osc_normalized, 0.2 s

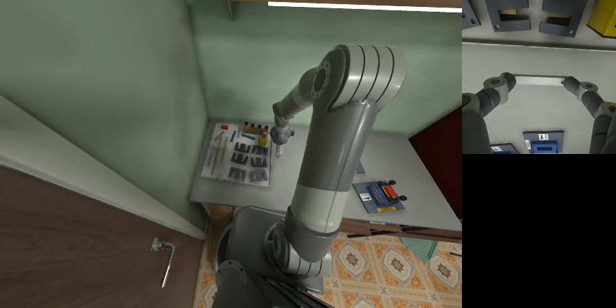R 549 30 108, 1 -16 -99, 100 8 -1, 67, tips 0 -45 177, 30 122 159, 0 45 179, -30 122 160. Base. Camera 7 173 835, 52 13 -85, 24 -97 0

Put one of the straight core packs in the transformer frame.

[0.067, -0.354, -0.003, 0.007, 0.003, 0.027, 0.32, 0.000, 0.000, 0.000, 0.000, 0.000, 0.000, 0.000, 0.000, 0.000, 0.000, 0.000, 0.000, 0.000, 0.000, 0.000]
